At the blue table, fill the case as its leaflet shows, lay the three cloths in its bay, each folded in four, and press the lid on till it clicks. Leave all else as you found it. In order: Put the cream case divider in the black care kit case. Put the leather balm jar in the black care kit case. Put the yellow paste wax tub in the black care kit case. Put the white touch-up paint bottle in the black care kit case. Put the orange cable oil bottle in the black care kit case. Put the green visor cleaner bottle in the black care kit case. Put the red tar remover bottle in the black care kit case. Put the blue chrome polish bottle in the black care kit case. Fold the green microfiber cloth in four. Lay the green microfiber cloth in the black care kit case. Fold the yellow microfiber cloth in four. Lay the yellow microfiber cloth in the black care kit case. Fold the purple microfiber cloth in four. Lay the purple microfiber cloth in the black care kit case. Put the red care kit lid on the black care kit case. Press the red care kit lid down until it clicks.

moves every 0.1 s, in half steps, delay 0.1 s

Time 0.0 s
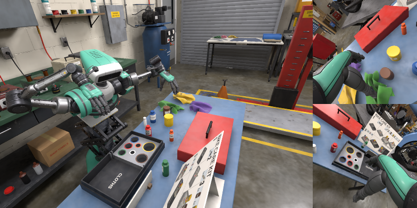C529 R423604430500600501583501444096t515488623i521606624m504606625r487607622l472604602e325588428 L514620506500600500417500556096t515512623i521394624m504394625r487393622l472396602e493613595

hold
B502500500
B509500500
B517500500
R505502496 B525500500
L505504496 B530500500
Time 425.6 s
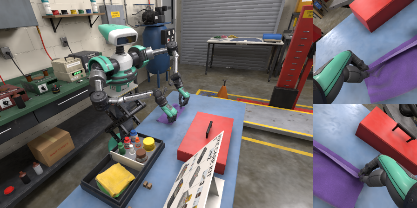C529 R515659474489598519589519459000t516540625i527548625m507549625r490543556l478542551e415607457 L540659521478597499417481553000t514459625i523452625m506454625r490457556l478458551e531571612

R504496499508496521500 L503496497513498517500
R504498499508496521500 L503498497513498519500
R504498499507496519500 L504498499513500517500
R504498499506498517500 L506498498512500515500
R504498499506498515500 L504498499509500514500
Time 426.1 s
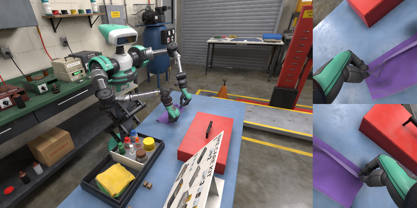C529 R515658474470592525585538464000t517540625i527548625m507549625r490543556l478542551e424605459 L540658521462592510421462549000t514458625i523451625m506454625r490457556l478458551e531573607

R502498499502498512500 L501498497506500511500
R500498500501498508500 L500498500505500507500
hold
hold
hold
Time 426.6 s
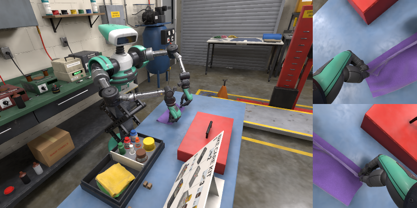C529 R515658474461588527582547466000t517540625i527548625m507549625r490543556l478542551e430604461 L541658520455588515425453546000t514458625i523451625m506453625r490457556l478458551e530575604

R502500499t502528487i493489495m498488493l500500501 L502500499t504473487i496513494m499511493
R504498499t500513494i496498499m499499497r500500503l501498502 L504498499t502488494i500501498m500499497r500500503l500500502
R507498495t499493499i499512501m500513500r500499504l500499504 L507498495t501508499i501487500m501487501r500503505l500501503e497492492
R508496493t499485499i501518500m500519500r500498508l501498505 L508496493t501517500i501482501m501476503r500503509l501502507e498494488
R512496491502500499500t499482500i500518499m500519501l500499504 L510496492t500521501i500483500m500479501r500502507
R514496491t499487500i499512499m500511500 L514496491t499515501i499488500
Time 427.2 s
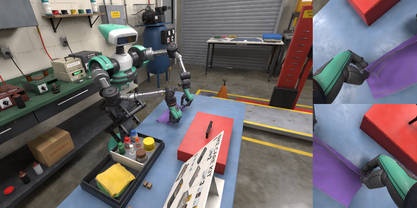C529 R517658473461588527582547466007t516537624i524557626m506559625r490542560l478540554e431603462 L542657519455588515425453546006t516462623i524441625m506442626r490460561l478460554e530574603

R516492490500500500500t500496500i499504500m500503500r500499503l500500502 L516492490t500505500i499496499m500498498r500500502l500501502
R516488490r500500502 L516488490t500499500m500501500r500500501
R516482490l500500502 L516482490i500502500l500500501
R512478493m500499500 L514478491
R507482495499498498500 L507482495499504498500
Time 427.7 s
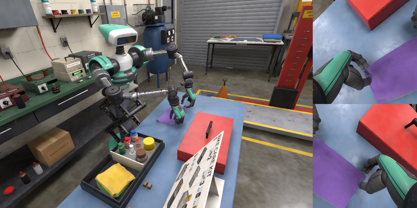C529 R521655470461588527582547466029t515525624i523569625m506569625r490540566l478540558e435602464 L546655517455588515425453546029t515475624i523431625m506431625r490460566l479461559e530575600

R502486499499494496500l501500501 L500486500499508496500
R498484501498490494500 L499484503498512494500
R498478501498486494500 L497478503496516495500
R498470501499482492500 L495470504495520493500
R499466503498478488500 L496466506495526491500
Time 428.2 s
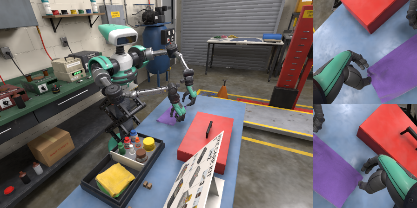C529 R522650469462589524585544472029t515525624i523569625m506568625r490541566l479539559e435600463 L547650517459590517428456553028t515475624i524432625m506431625r490460566l479461559e530573602

R498466505498476488500 L494464507492528490500
R498466505498474488500e486486490 L492468507492528490500e499480526
R500472506500474487500 L486472507491528488500
R501480508500476489500 L479480508490526491500
R499492504502486495500 L485492506493516494500
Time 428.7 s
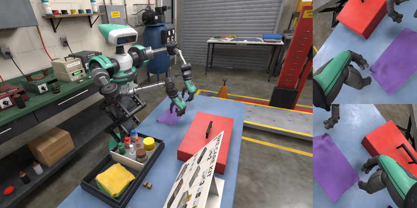C529 R522642470468594514594533491029t515525624i523569625m506568625r490541566l479539559e431598461 L545642518473594520440467573028t515475624i524432625m506431625r490460566l479461559e530568608

R501496502
R500500500500500500500 L500500500
hold
hold
R499498503502496499500t500497500i500503500m500504500 L496498501500504500500t500503500i500496500m500497500
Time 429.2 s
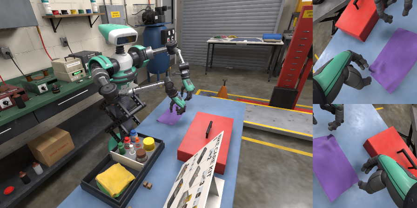C529 R522641471470594513595531498029t515525624i523569625m506568625r490541566l479539559e430598460 L544641519477595519444471578028t515475624i524432625m506431625r490460566l479461559e530568611

R502498506501492497500t500492500i500508500m500508500 L492498501497508499500t500508500i500492500m500492500
R503498508501488496500 L485500501494512496500
R503498509502486495500 L481500501493516492500i500495500
R503498514504480492500 L475498503492522490500
R504498516504476492500 L471496502490526491500
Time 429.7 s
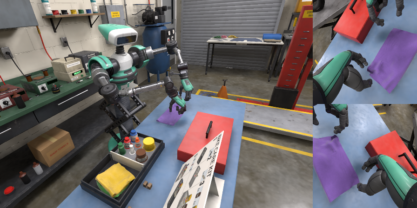C529 R523641472471595511596528506043t515518624i523576625m506576625r490541566l479539559e430599461 L541641519481597517450475583042t515482624i524424625m506424625r490460566l479461559e530568613

R506498515504474492500 L468496501490528489500
R506498517505474490500 L469498503490530489500
R506498517505474490500 L467498504490530489500e499498526
R504498516505472490500 L467500504488530490500e498500524
R504498518505472490500 L467498502488530490500
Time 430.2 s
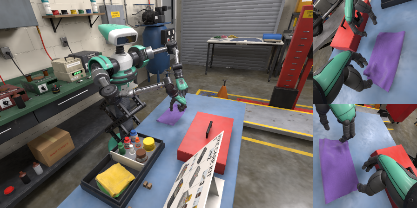C529 R524640476477597509594519529044t515517624i523576625m506576625r490541566l479539559e431601461 L534640519495599511472488595044t515482624i524424625m506423625r490460566l479461559e530569619

R506494517505474490500 L467496502487530488500
R506500517505474492500 L467500504490530489500
R506498517505472490500 L469500503490530489500
R504500518505472490500 L469500503490530489500
R505500519503472490500 L468500501490530489500
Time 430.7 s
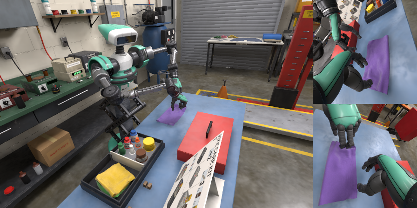C529 R526640481484598508584509553044t515517624i523576625m506576625r490541566l479539559e433603463 L525640519508600500500500600044t515482624i524424625m506423625r490460566l479461559e530570625

R505506524504474492500 L468504495490530489500
R504510528506474493500 L469510490491530488500e501500491
R504518533505472496500e517506513 L470518481495530487500
R502524535505472496500 L471520474496528484500
R503524537505472496500 L470522471497528486500
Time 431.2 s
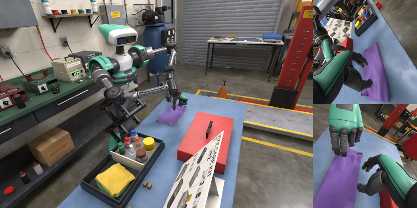C529 R528643488489599508568502573044t515517624i523576625m506576625r490541566l479539559e437605466 L517642517518598488528507596044t515482624i524424625m506423625r490460566l479461559e530571624

R502528535505474496500 L471524474499528485500
R500530530503480497500 L477526477498524488500
R499534522504486499500 L484528480498520490500
R498538513 L493534486
R497538510500498500500 L497540491499504498500
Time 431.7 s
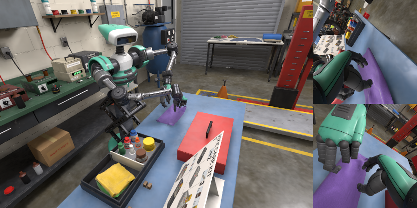C529 R528650496490599510552497585044t515517624i523576625m506576625r490541566l479539559e441609471 L511649510526595481550503586044t515482624i524424625m506423625r490460566l479461559e531574615

R498532505 L502538493
R498528505 L501532496
R499520503 L502524499
R498512501 L502516499
R498506501
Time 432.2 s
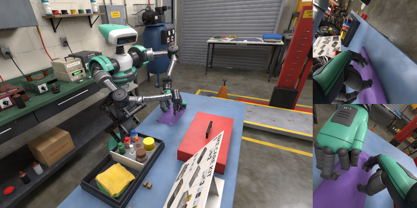C529 R528659498490599510551497586044t515517624i523576625m506576625r490541566l479539559e440612472 L511658508527594480552503585044t515482624i524424625m506423625r490460566l479461559e532579611

hold
hold
hold
hold
R500510500 L500510500
R500520500 L500518500
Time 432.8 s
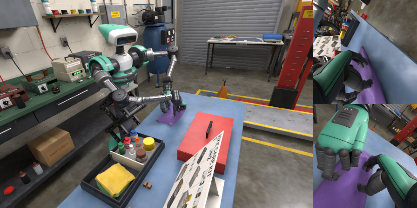C529 R528660498490599510551497586044t515517624i523576625m506576625r490541566l479539559e440613472 L511659508527594480552503585044t515482624i524424625m506423625r490460566l479461559e532579611

R500516500 L500514500
hold
L498502501
hold
Rm500500501
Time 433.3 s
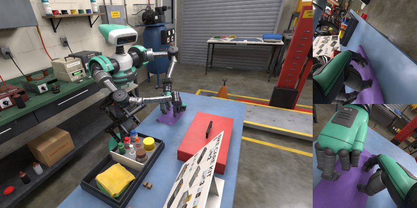C529 R528662498490599510551497586045t516517624i523576625m506576625r490541566l479539559e440614473 L511661508527594480552503585043t515482624i523424625m506423625r490460566l479461559e532581611

Rt499500501
R500504500 L500504500
L500506500i501499500
R500506500t499501500m500501500
hold
Li502499501
Rt498501499
Rt499504499i500497500m500498500 Lt500497500i501501501m500503500
Rt499506500i500495500m500495500 Lt500495500i500505500m500505500
Rt500505500 Lm500505500
R499504498t500504500i500495500m500496500 Lt500496500i500506500m500505500
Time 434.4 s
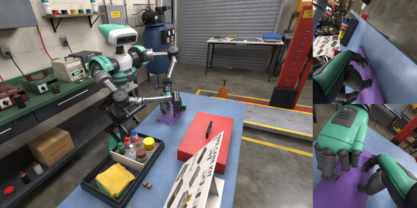C529 R528662498490599510551497586040t515519624i523574625m506575625r490541566l479539559e440614473 L511661507526594480552504585040t515481624i523425626m506426625r490460566l479461559e532581611

Rt499504500i500495500m500495500 Lt500496500i501505500m500505500
Rt499504500i500495500 Li501505500m500505500
Rt499504500i500495500m500496500 Lt500496500i501506500m500505500
Rt499504500i500495500m500496500 Lt500496500i500506500m500505500
Rt499504500i500495500m500496500 Lt500496500i500506500m500505500
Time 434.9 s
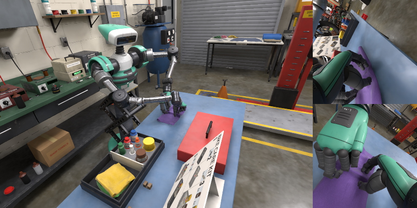C529 R527662498490599510551497586028t516524624i523567625m506568625r490541566l479539559e440614473 L511661507526594479552504585027t515475624i523432626m506433625r490460566l479461559e532581611

Rt499505500i500495500m500496501 Lt500496500i500506500m500505500
Rt499505500i500495500m500496501 Lt500496500i500506500m500505500
Rt499505500i500495500m500496500 Lt500496500i501506500m500505500
Rt499505500i500494500m500495500 Lt500496500i501506500m500505500
Rt499505500i500494500m500495500 Lt500496500i501506500m500505500
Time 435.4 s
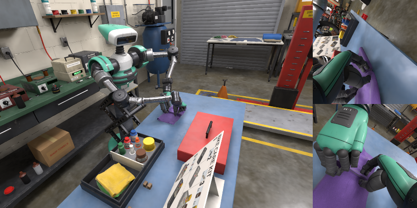C529 R527662498490599510551496586015t516530625i523559626m507562625r490541566l479539559e440614473 L511661507526594480552504585014t515469624i523440626m506441625r490460566l479461559e532581611

Rt499505500i500494500 Lt500495500i500506500m500505500
Rt499506499i500494499m500496500 Lt500495500i500506500m500505500
Rt499506499i500493499m500495500 Lt500495500i500505500m500505500
Rt499507499i500493498 Lt500494500i500500499m500506500
Rt499502499m500495500 Lt500493499m500506499
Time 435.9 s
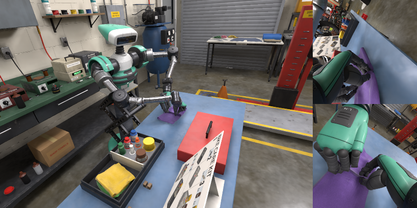C529 R527662498490599510551496586005t516535625i524552626m507556625r490541566l479539559e440614473 L511661507526594480552504585002t515465625i524448626m506447626r490460566l479461559e532581611

Rm500495500 Lt501492497i499506498m500504497
Ri499499500m500494500 Lt503481493i498512496m499509494r500499498l500500498
Rm499494500 Lt504471487i496517494m498514491r500500497
Rt500510498i498496499m499497499 Lt505468486i495516493m498515491l501500497
Rt501521493i497490496m499494495r500500497l500500498 Lr500500497
